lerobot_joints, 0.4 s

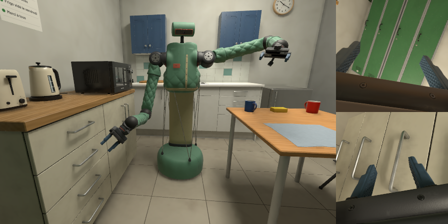R joints 11 10 -4 93 148 64 -37, 831 -426 643, 61 -57 -54, 40 -37 84, 59. L joints 19 106 -26 119 -29 16 -47, 692 519 1147, 76 -52 -39, 52 85 -13, 110. Torso joints 651. Camera 1649 35 1066, -97 -10 -24, -10 99 0
{"right_j1.pos": 10.7, "right_j2.pos": 10.4, "right_j3.pos": -3.6, "right_j4.pos": 92.8, "right_j5.pos": 148.1, "right_j6.pos": 64.0, "right_j7.pos": -36.9, "right_grip.pos": 54, "left_j1.pos": 18.6, "left_j2.pos": 106.1, "left_j3.pos": -26.0, "left_j4.pos": 118.6, "left_j5.pos": -29.0, "left_j6.pos": 15.9, "left_j7.pos": -46.5, "left_grip.pos": 100, "t1.pos": 651.0}

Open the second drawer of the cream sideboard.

{"right_j1.pos": 12.5, "right_j2.pos": 13.1, "right_j3.pos": -1.6, "right_j4.pos": 86.5, "right_j5.pos": 150.5, "right_j6.pos": 58.7, "right_j7.pos": -36.5, "right_grip.pos": 46, "left_j1.pos": 18.8, "left_j2.pos": 106.1, "left_j3.pos": -26.2, "left_j4.pos": 118.6, "left_j5.pos": -29.0, "left_j6.pos": 15.9, "left_j7.pos": -46.6, "left_grip.pos": 100, "t1.pos": 651.0}
